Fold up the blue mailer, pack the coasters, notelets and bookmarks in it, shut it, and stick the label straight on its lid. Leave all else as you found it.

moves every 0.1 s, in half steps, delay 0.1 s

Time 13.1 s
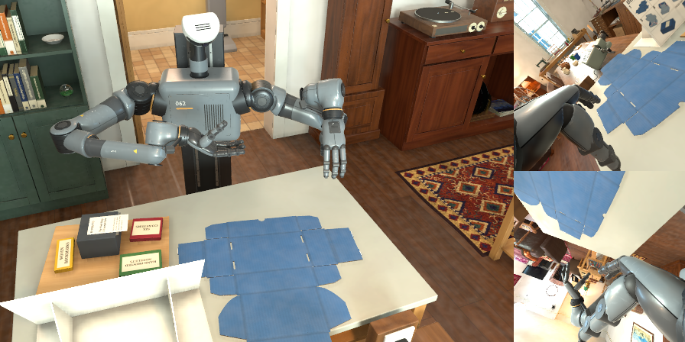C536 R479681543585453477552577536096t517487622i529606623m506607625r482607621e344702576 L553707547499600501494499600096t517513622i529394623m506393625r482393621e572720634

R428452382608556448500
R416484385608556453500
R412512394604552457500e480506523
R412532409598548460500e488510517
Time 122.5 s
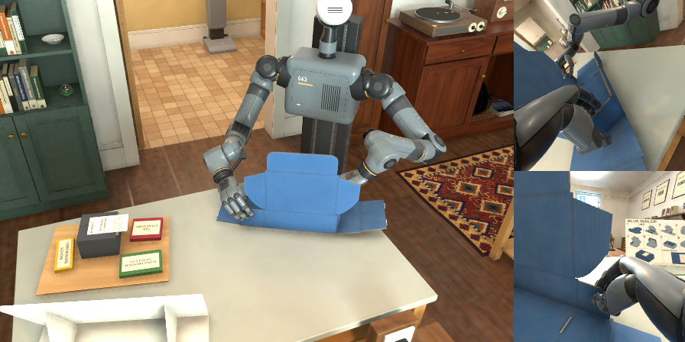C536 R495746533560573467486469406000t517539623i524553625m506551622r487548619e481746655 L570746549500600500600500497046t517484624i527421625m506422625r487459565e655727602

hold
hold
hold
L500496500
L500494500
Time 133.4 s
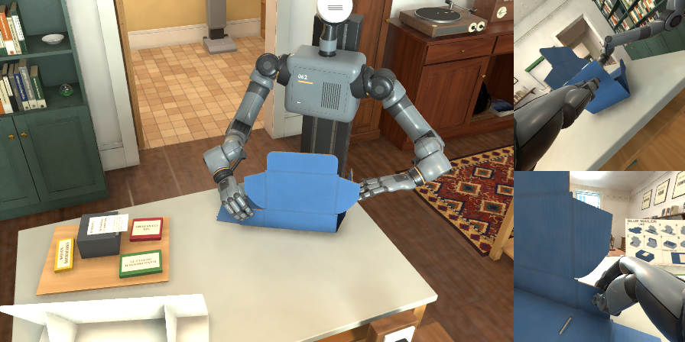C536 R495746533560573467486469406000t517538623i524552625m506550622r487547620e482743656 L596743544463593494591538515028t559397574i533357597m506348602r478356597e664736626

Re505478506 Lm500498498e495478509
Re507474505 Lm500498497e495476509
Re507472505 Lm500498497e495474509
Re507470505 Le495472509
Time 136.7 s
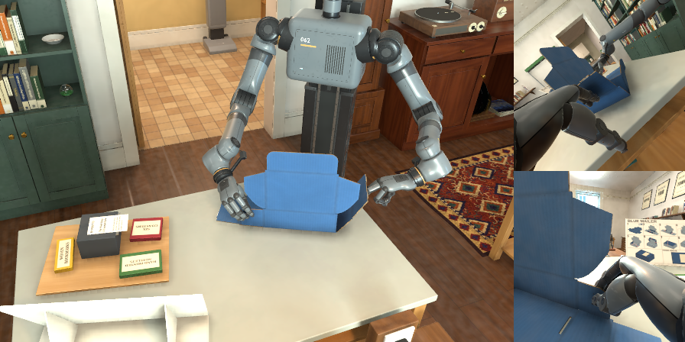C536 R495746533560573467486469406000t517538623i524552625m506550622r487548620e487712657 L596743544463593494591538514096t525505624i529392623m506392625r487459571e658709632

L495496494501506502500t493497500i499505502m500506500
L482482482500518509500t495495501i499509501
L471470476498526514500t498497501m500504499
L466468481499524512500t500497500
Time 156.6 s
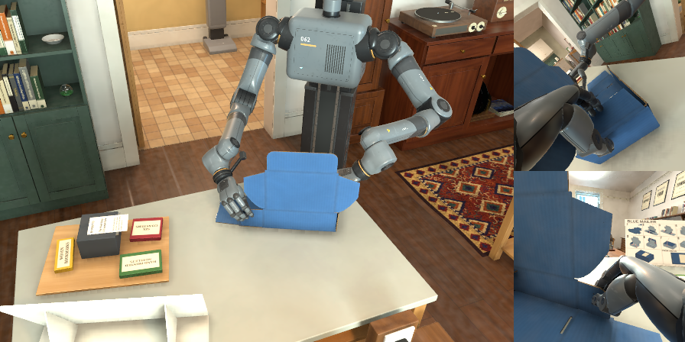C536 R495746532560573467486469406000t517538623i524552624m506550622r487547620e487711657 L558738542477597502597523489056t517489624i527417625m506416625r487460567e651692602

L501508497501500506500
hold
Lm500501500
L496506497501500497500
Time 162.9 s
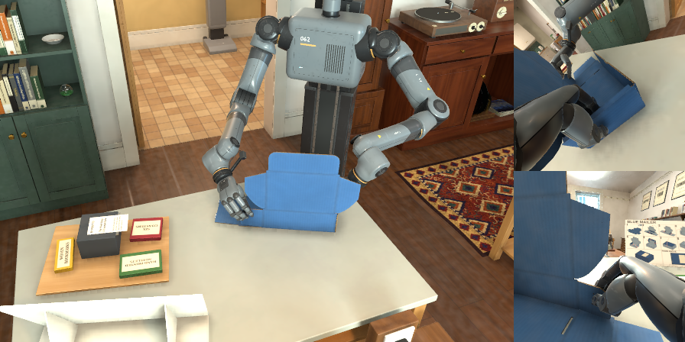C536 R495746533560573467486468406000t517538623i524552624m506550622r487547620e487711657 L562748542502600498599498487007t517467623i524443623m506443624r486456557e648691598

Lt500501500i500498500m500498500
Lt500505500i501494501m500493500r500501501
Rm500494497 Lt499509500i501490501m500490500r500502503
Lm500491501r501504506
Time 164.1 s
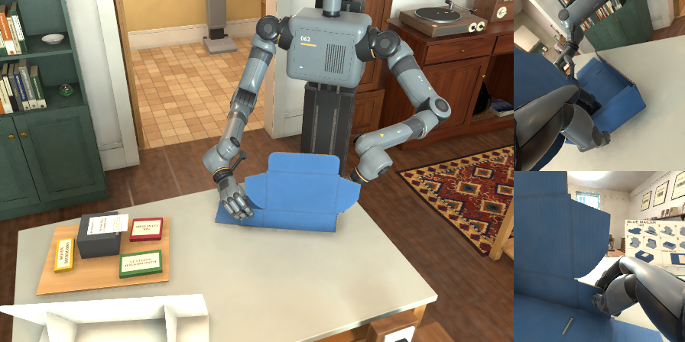C536 R495746533560573467486468406000t517538623i524552625m506550622r487547620e487711657 L563746542499600496599500489029t517476624i526431624m506430624r487462566e649691599

Lr500498509
Lr500497509
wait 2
L499524498t500494500i500504500m500505500r500498503
L499522498r500498501
L496518497i500504500m500505500
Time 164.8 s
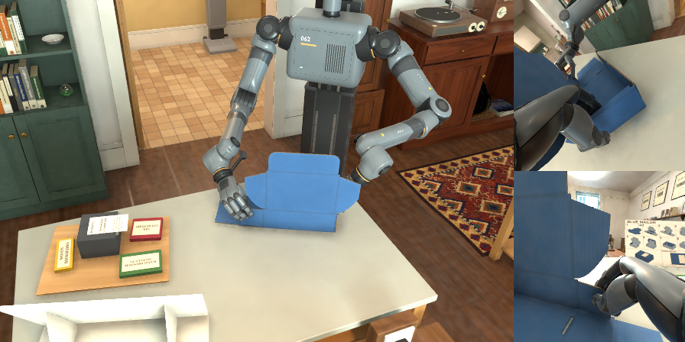C536 R495746533560573467486468406000t517538623i524552624m506550622r487547620e487711657 L563746542499600496599500489024t517473624i525433624m506433624r487461566e650691599

L496514497t500495500i500504500m500505500r500500502
L499510498t500496500i500504500m500505500
L499508498t500496500i500504500m500505500
L496506497t500495500i500505500m500505500
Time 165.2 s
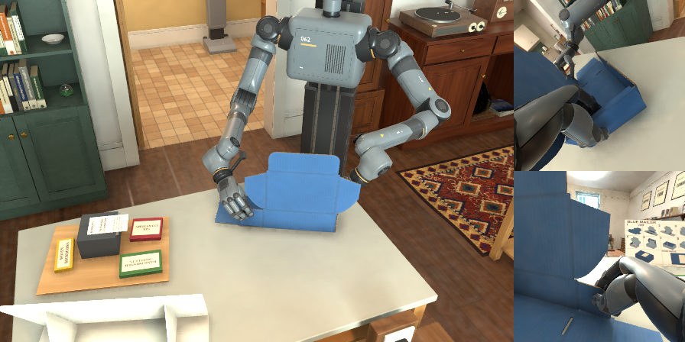C536 R495746533560573467486468406000t517538623i524552624m506550622r487547620e487711657 L563746542500600498599500489013t517468624i525438625m506439625r487460565e649690599

L496504497t500495500i500505500m500505500
Lt500497500i500505500m500505500
Lt500500499m500500499
L497504499t501494498i500502499m500503498r500499501
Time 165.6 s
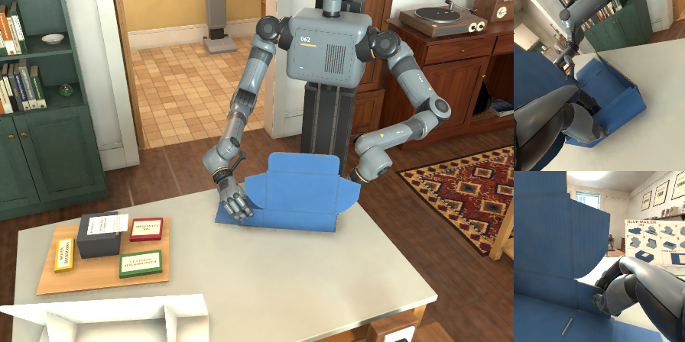C536 R495746533560573467486468406000t517538623i524552624m506550622r487547620e487711657 L563746542500600499599500489007t517466624i524442625m506442625r487460566e649690599

Lt501488496i500504498m500505497r500499498
Lt502484495i500505497m500507497r500500497
Lr500500497
L498504496r500500497
Lt502487496r500500497
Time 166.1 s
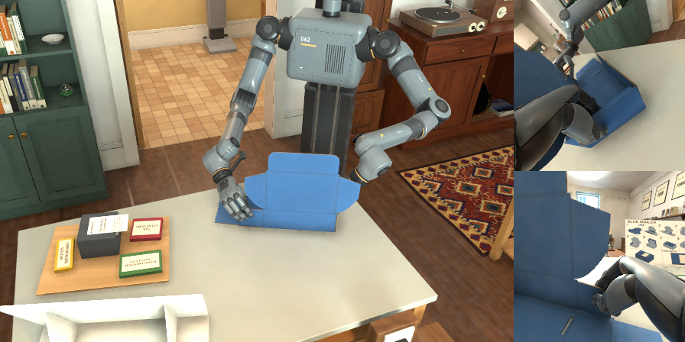C536 R495746532560573467486468406000t517538623i524552624m506550622r487547620e487711657 L563746542501600499599499489004t517464623i524442624m506443624r487460563e649690599

hold
Lr500500497
hold
L498508496
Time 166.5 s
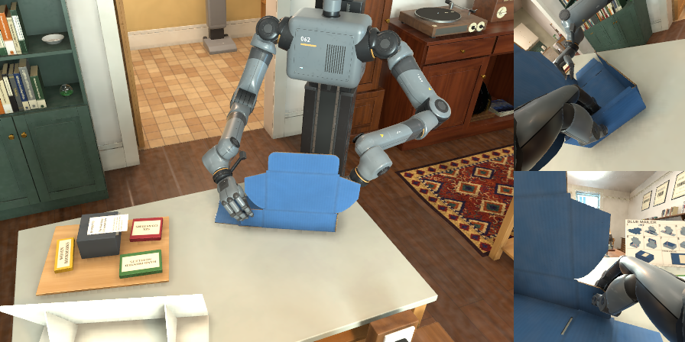C536 R495746532560573467486468406000t517538623i524552624m506550622r487547620e487711657 L563746542500600499599500489004t517464623i524442624m506443624r487459559e649690599

L498512496r500499498
L498514496
L498518496
L498522496t501487496i500505499r500498499
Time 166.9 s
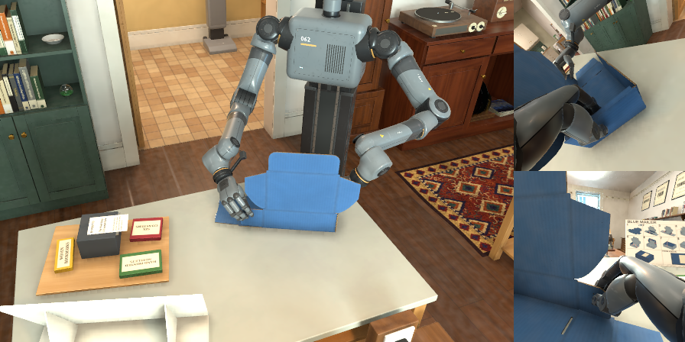C536 R495746533560573467486468406000t517538623i524552624m506550622r487547620e487711657 L563747542500600499599500489004t517464623i524443623m506443624r487459557e648691599

L501524497
L501524497
hold
hold
Rt502522491i498478489m500495498r500497499
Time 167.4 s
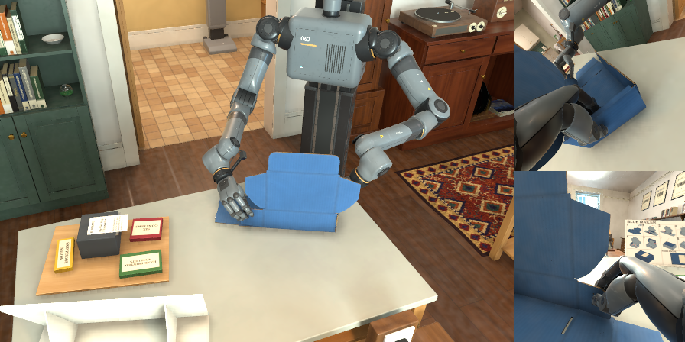C536 R495746533560573467486468406000t517538623i524553625m506550622r487547620e487711657 L563747542500600499599500489004t517464623i524443624m506444623r486457556e648691599

Rt500508498i499492497m500498499r500499500
Rt500499500i500501500m500501500r500501500
Rt500499500i500501500m500501500r500501500
Rt499498500i500501500m500502500r500502500
Rt499497500i500501500m500502500r500503500
R501504497t499494499i501507499m500507500r499508500
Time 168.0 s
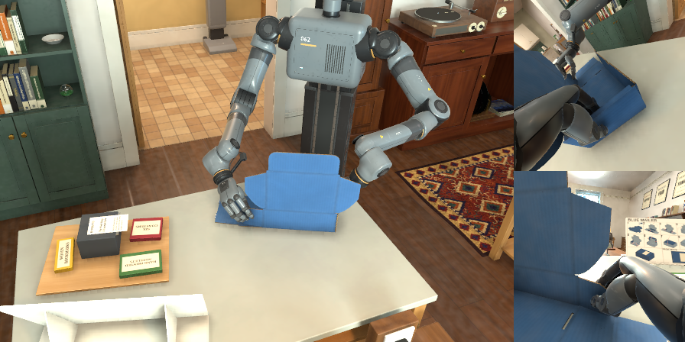C536 R495748533560573467487469406002t517536623i524556625m506553622r487549620e487711657 L563747542500600499599500489004t517464623i524443624m506444623r486457556e649691599

Rt500489500i502516500m500513501r499516501
Rt500489501i502519499m500515502r498519501
Ri501511499m500511502
Ri500502499m500506501r499508500
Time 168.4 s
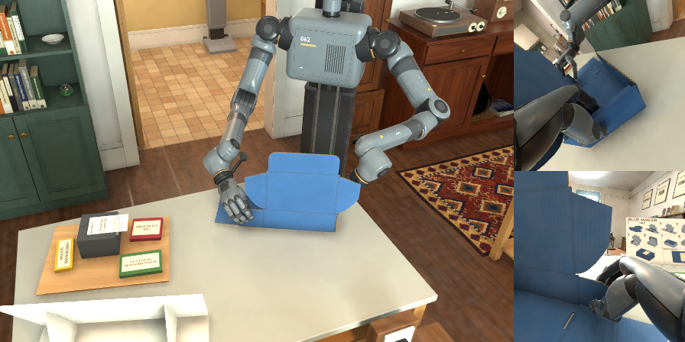C536 R495748533560573468487469406030t517524624i526573624m506568624r486568621e487711657 L563747542500600499599500489004t517464623i524443624m506444623r486457556e648691599

Rt500499500
Ri500498501
Rm500501500
hold
R495498498i500499500
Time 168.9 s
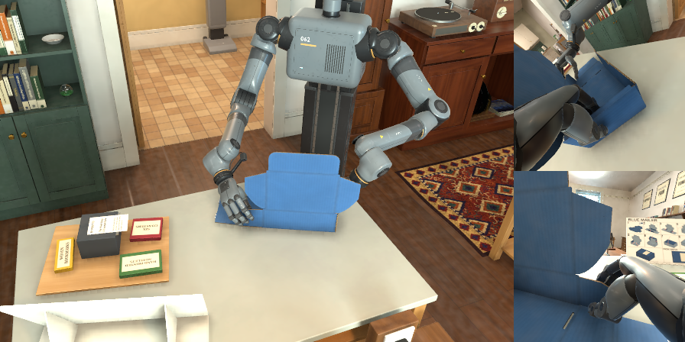C536 R495748533560573468487469406031t516523624i526571625m506571624r485571621e487711657 L563747542500600499599500489004t517464623i524443624m506444623r486457556e648691599

R489492501
R487492502
R486492502
R483484506
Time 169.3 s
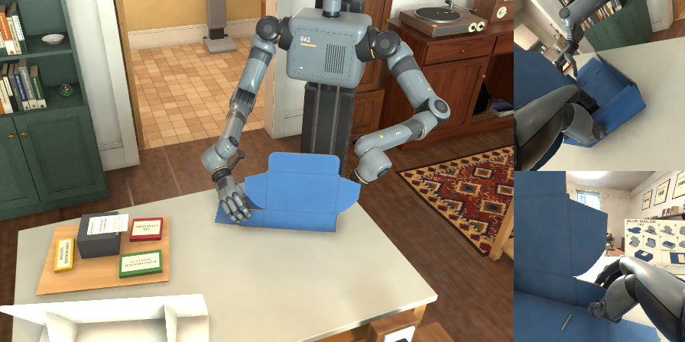C536 R493745534560573467487469406031t516523624i526571625m506571624r485571621e486711658 L563747542500600499599500489004t517464623i524443624m506444623r486457556e648691599

R477476509
R472472511
R472470516500500500500
R481474544497502508500
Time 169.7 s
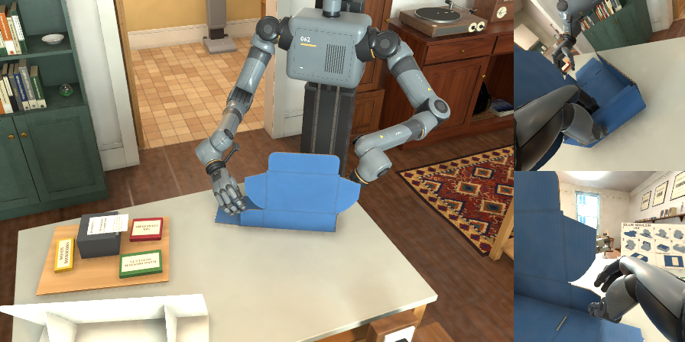C536 R488738538560573467487469406031t516523624i526571625m506571624r485571621e482711662 L563747542500600499599500489004t517464624i524443624m506444623r486457556e648691599

R491482575496504520500
R507490594493506528500
R523496600490506531500
R542502597490506531500
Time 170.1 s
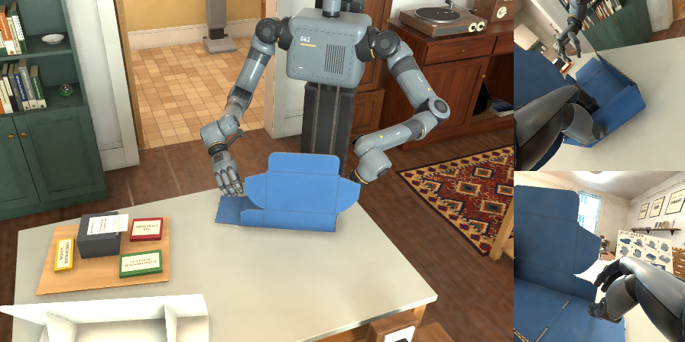C536 R488735558543581460489461408031t516523624i526571625m506571624r485571621e485719684 L563747542500600499599500489004t517464624i524443624m506444623r486457556e648691599

R555504591492508530500
R571508579493506528500
R584510569493506528500 L501520497
R592514554493506528500e591502570
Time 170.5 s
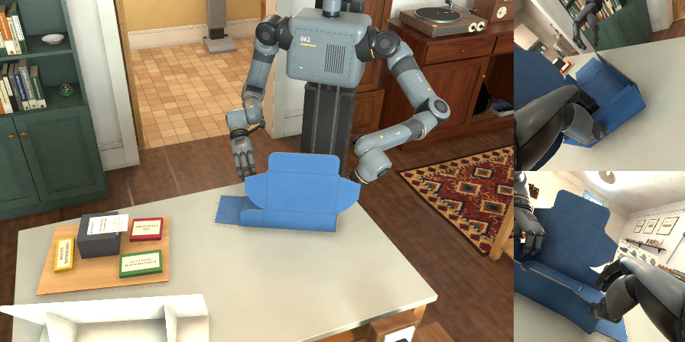C536 R502736576522586453493454412031t516523624i526571625m506571624r485571621e502723706 L563747542500600499599500489004t517464624i524443624m506444623r486457556e648691599

R601514540492506526500e575494559
R606518527493506523500e573490545
R610518516494504520500e575490531
R612518506496502515500e565490515
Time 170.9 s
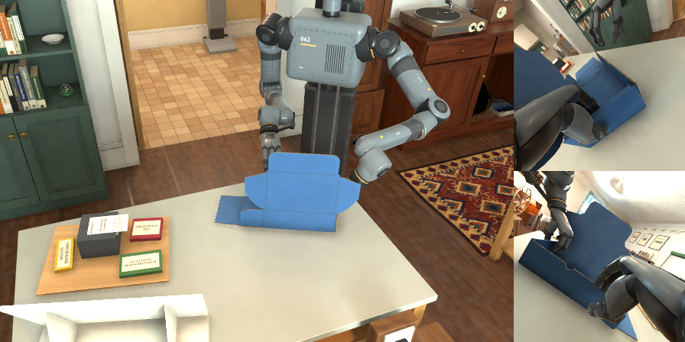C536 R524738583503585448498448415031t516523624i526571625m506571624r485571621e519721716 L563747542500600499599500489004t517464624i524443624m506444623r486457556e648691599

R608518499498500510500e552492502
R607520491e537496489
R604520486e523502478
R603522479e508508465
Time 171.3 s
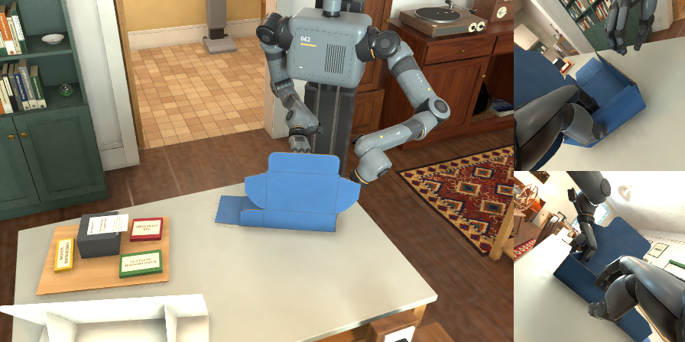C536 R547742583499585447500447415031t516523624i526571625m506571624r485571621e529720714 L563747542500600499599500489004t517464624i524443624m506444623r486457556e648691599

R593524478e496512455
R554516483e492510470
R516506492e495504489
R500502496
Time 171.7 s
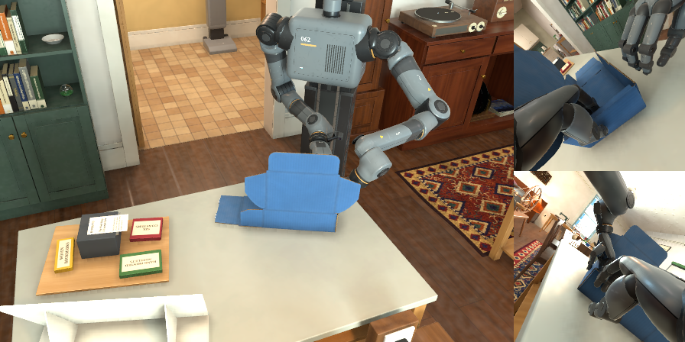C536 R561745580499585447500447415031t516523624i526571625m506571624r485571621e528722708 L563747542500600499599500489004t517464624i524443624m506444623r486457556e648691599

hold
hold
hold
R497504495
R495506494
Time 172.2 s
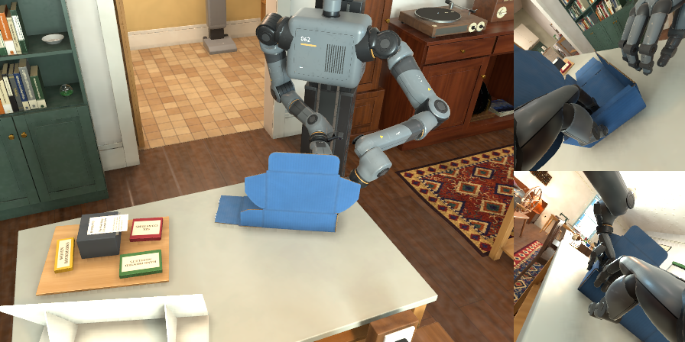C536 R560745580500585447500447415031t516523624i526571625m506571624r485571621e528722708 L563747542500600499599500489004t517464624i524443624m506444623r486457556e648691599

hold
R497504495
hold
R500502496
R499502494
R499506485e494504487 L501516497
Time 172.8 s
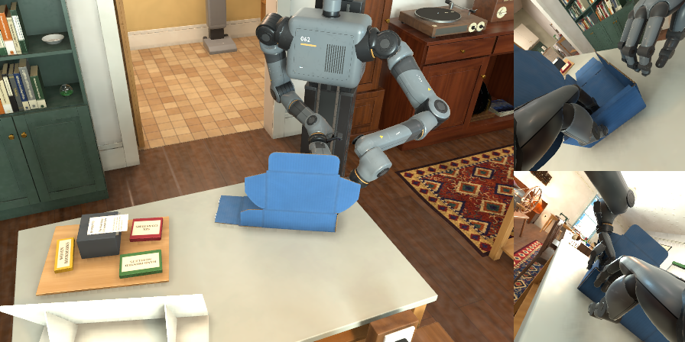C536 R560745579500585447500447415031t516523624i526571625m506571624r485571621e528722707 L563747542500600499599500489004t517464624i524443624m506444623r486457556e648691599

R497510475e485508474 L501510497
R496508473e482508471 L501506497
R496506478e483506473 L501502497
R499502483e483504477
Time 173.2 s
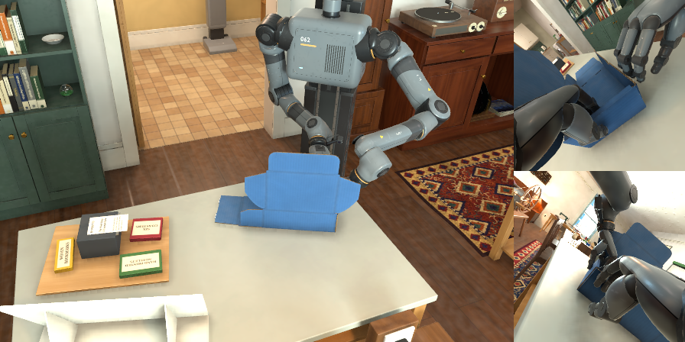C536 R560747575500585447500447415031t516523624i526571625m506570624r485571621e524724702 L563747542500600499599500489004t517464624i524443624m506443624r486457556e649691599

R498502487e482504480 L500502500
R499502489e482504482
R498502487m500502501e482502482
R498502487m500504502e482502480
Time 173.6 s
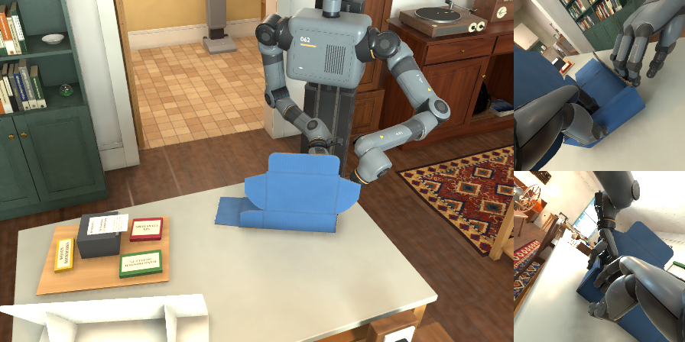C536 R559747572500585447500447415029t516523624i526571625m506567623r485571621e520724698 L563747541500600499599499489004t516464624i524443624m506443624r486457556e648691598

R498502487e484502481
Rm500507502e491502486
Rm500508502
R502502495m500509502 Lt504486495
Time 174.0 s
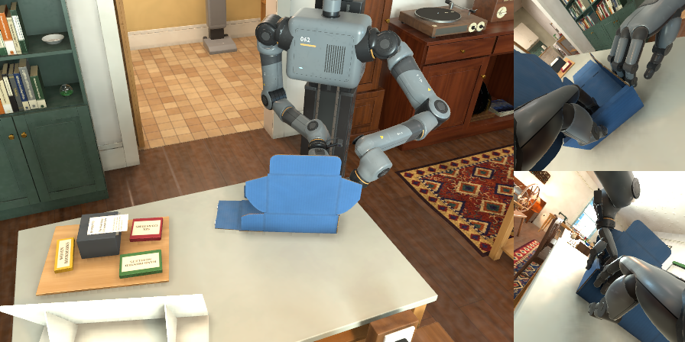C536 R559747571499585447499447415028t516523624i526571625m506566624r485571621e518725696 L563747541500600499599499489004t516464624i524443624m506444624r486457556e648691598

Rm500510502
Rm500511502
Rm500512502
Rm500512502
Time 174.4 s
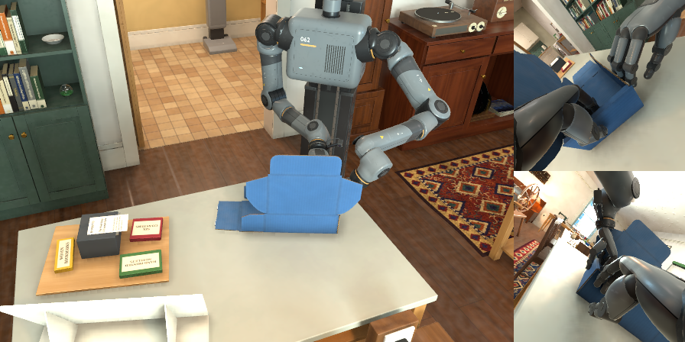C536 R559747571499585447499447415029t516523624i526571625m506567624r485571621e518725696 L563747541500600499599499489004t516465623i524443624m506444624r486457556e648691598

R503500501m500513502e491500495
R502500504e484500494
R503500505m500511502e481502493 L499506507
R503498507e482502495 L499510507e502498499
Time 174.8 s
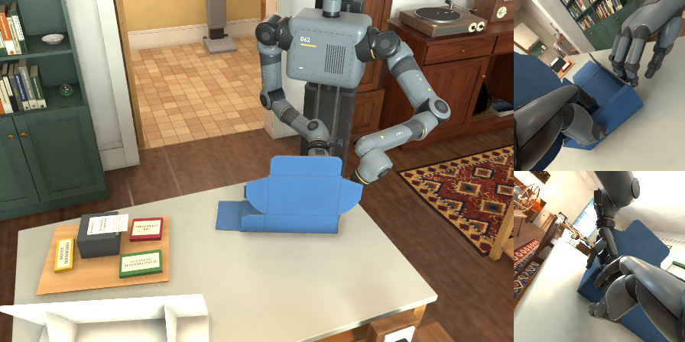C536 R559747572499585447499447415032t516523624i526571625m506572625r485571621e515725696 L563747541500600499599499489004t516465623i524443624m506444624r486457556e649691599

Re489500496 L498512505
Rm500505501 L500516504
Rm500503501 L500518504
Rm500501501 L500520504
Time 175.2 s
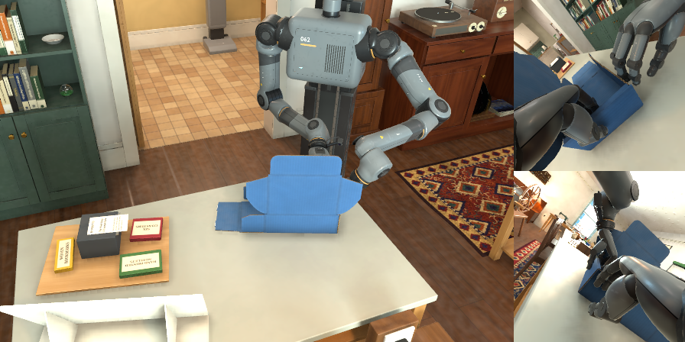C536 R559747573500585447500447415034t516523624i526571625m506576626r485571621e514725695 L563747541500600499599500489004t516464623i524443624m506444623r486457556e649690598

Rm500499500
L500520504
Rm500498499
R499502498m500497499
Rm500497499
Rm500497499
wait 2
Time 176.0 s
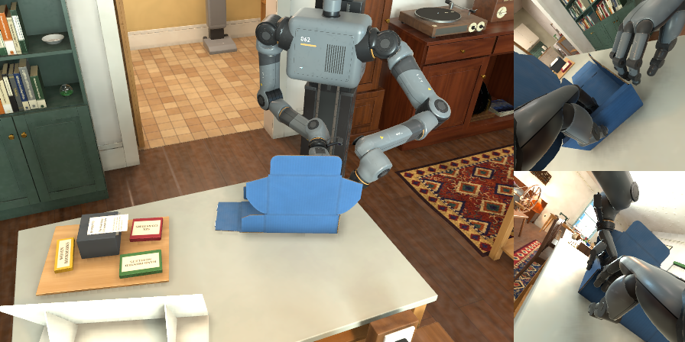C536 R560747573500585447500447415031t516523624i526571625m506571624r485571621e514725695 L563748541500600499599500489004t517465623i524443624m506445623r486457556e648690598

Rm500499500
R500500500
hold
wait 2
R500486509e483500501 L500514504t505477491i499510496m500508496r500501501
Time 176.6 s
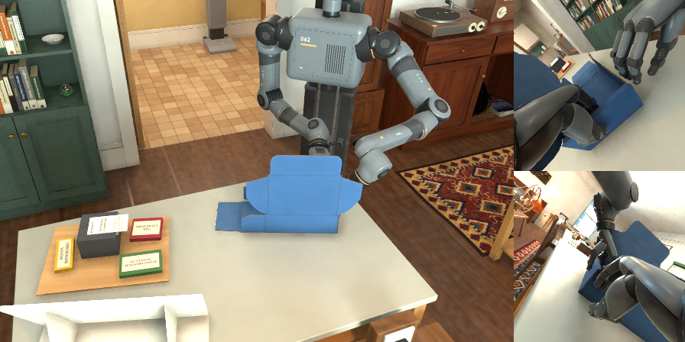C536 R560746574500585447500447415031t516523624i526571625m506571624r485571621e514725696 L563748541500600499599500489004t517465623i524443624m506445623r486457556e648690598

R499468521e464500499 L500510504t506465484i499516493m500513493
R483450526e445498495 L500506504t507463481i499518492m500515492
R467438524e445496500 L498504505
R451430519e455494508
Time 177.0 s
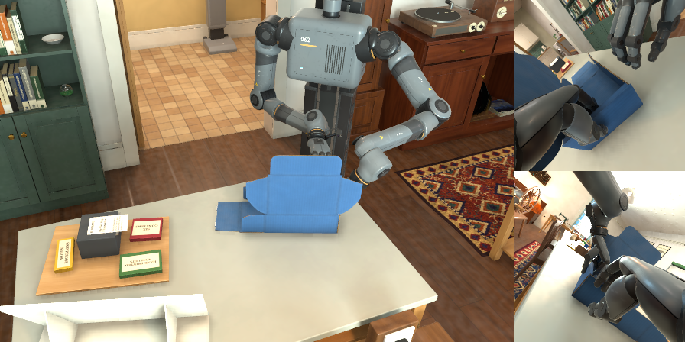C536 R556737579500585447500447415031t516523624i526571625m506571624r485571621e504724696 L563747541501600499599499489003t517463623i524443624m506445623r486457556e649690598

R441428515e458492509 L500502504
R446444504501488502500 L509500514502506499500
R456464492504474503500 L517498525502512499500
R455476488504468503500 L520498533500516500500
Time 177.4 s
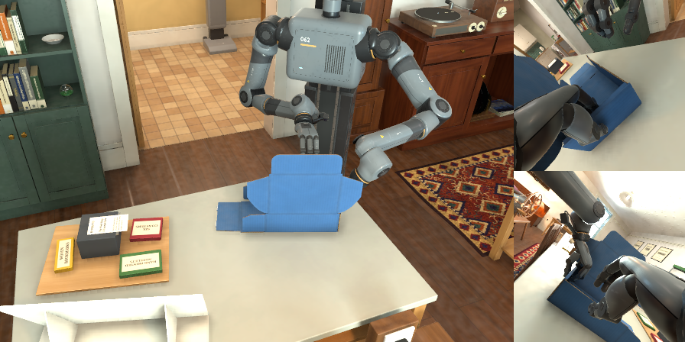C536 R544724579506586449512449415031t516523624i526571625m506571624r485571621e491721695 L565747545501600500599499483002t518463623i524442624m506445623r486458557e651690599

R445484491504466503500 L524498537500520500500
R432492497506466504500 L524498542502522499500
R424498503506464504500 L523500540502520499500
R418506510505464502500 L519506535500518500500
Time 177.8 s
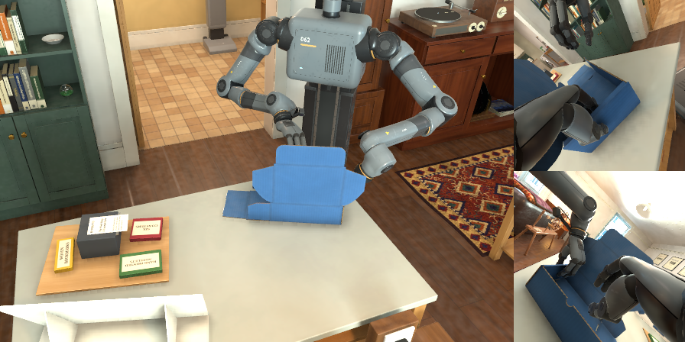C536 R531723579515588454533452419031t516523624i526571625m506571624r485571621e465707693 L570747553500600500595499470002t518463623i524442624m506445623r486458557e656688602

R415514516505466502500 L516510528500514500500
R413524526505466502500 L510508517502508499500
R415532532505466502500
R428532530505472502500 Lt505465482i498520491m500514493
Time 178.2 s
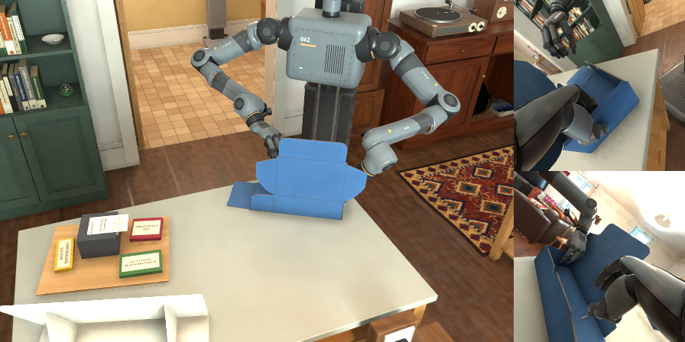C536 R513728585524589462555455429031t516523624i526571625m506571624r485571621e444676694 L572747557500600499593500463002t518463623i524442624m506446623r486458557e658688604

R443530525504480500500
R452528525504484500500e484398466
R449530529504482503500e492418464
R443542538504476503500e497438466 Le497502499
